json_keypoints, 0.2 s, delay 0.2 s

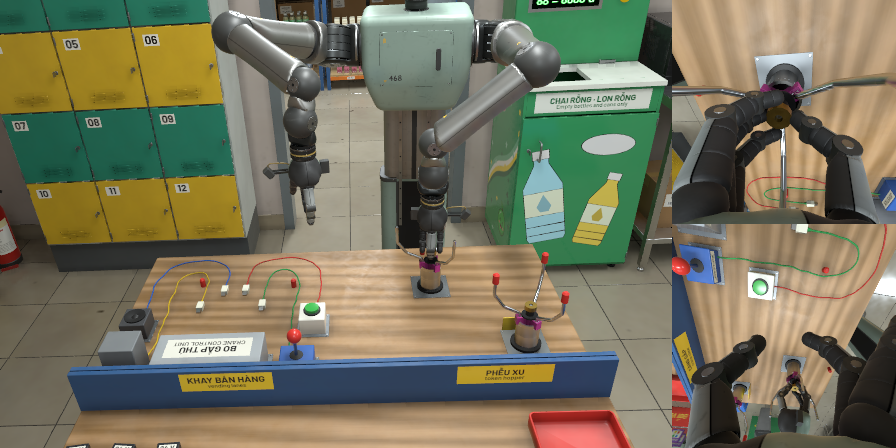R 540 -257 299, 0 0 -100, -95 -31 0, 38, tips 0 -29 145, 23 103 129, 0 27 146, -23 103 129. L 433 43 125, -6 0 -100, 100 -6 -6, 20, tips 0 15 144, 23 -9 144, 0 -23 148, -23 -8 144. Base. Camera 1760 -17 996, -85 -12 -51, -11 99 -5
{"right": {"points": [539.6, -257.3, 419.2, 567.6, -248.4, 299.3, 512.4, -266.2, 299.2], "thumb": [0.0, -28.7, 144.5], "index": [23.0, 102.5, 129.3], "middle": [0.0, 27.0, 146.4], "ring": [-23.0, 102.8, 128.9]}, "left": {"points": [440.9, 42.2, 244.4, 453.3, 41.3, 123.4, 413.1, 43.8, 126.0], "thumb": [0.0, 14.6, 143.8], "index": [23.0, -9.5, 144.1], "middle": [0.0, -23.4, 147.6], "ring": [-23.0, -7.7, 143.7]}, "base": [0.0, 0.0, 0.000]}

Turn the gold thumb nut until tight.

{"right": {"points": [539.9, -257.3, 418.6, 568.2, -248.3, 298.7, 512.5, -266.3, 298.5], "thumb": [0.0, -28.9, 144.5], "index": [23.0, 102.8, 129.3], "middle": [0.0, 27.1, 146.3], "ring": [-23.0, 102.8, 128.8]}, "left": {"points": [437.0, 33.3, 243.9, 440.0, 28.0, 123.4, 425.2, 48.5, 124.8], "thumb": [0.0, 9.3, 141.9], "index": [23.0, -11.2, 145.1], "middle": [0.0, -8.0, 143.1], "ring": [-23.0, -9.0, 144.2]}, "base": [0.1, 0.0, 0.000]}
